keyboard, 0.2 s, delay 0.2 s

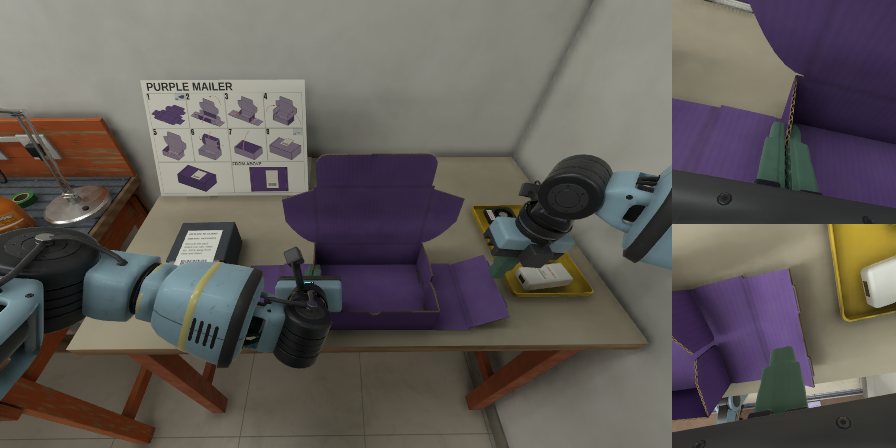R 303 459 309, -9 100 2, 100 9 -1, 0. L -45 509 342, 1 54 84, 100 -1 0, 2. Base. Head 0 47. Camera 556, 0 73 68, 100 0 0

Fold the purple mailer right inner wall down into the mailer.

R> d4 f40 w2 L> x2
